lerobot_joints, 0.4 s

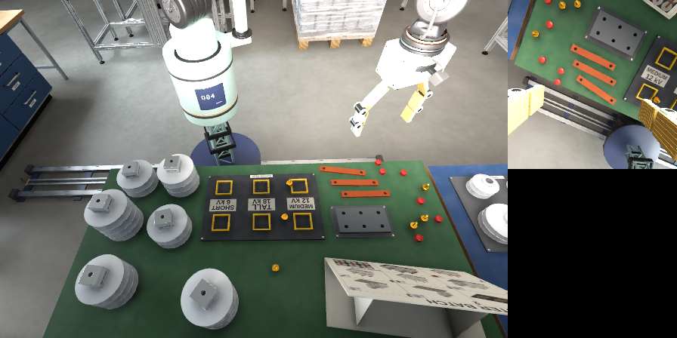R joints -33 37 101 0 42 35, 684 420 299, 0 0 -100, -4 -100 0, 153. Torso joints 202. Base. Camera 1078 -78 852, -56 14 -82, 32 94 -6
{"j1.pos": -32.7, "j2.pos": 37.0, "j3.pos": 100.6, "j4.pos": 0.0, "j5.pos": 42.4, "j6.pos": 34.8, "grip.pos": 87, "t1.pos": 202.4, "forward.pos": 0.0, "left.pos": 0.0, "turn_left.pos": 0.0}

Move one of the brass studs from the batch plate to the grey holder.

{"j1.pos": -28.3, "j2.pos": 37.6, "j3.pos": 110.0, "j4.pos": 0.4, "j5.pos": 32.3, "j6.pos": 35.5, "grip.pos": 52, "t1.pos": 202.4, "forward.pos": -0.1, "left.pos": -0.2, "turn_left.pos": 0.0}
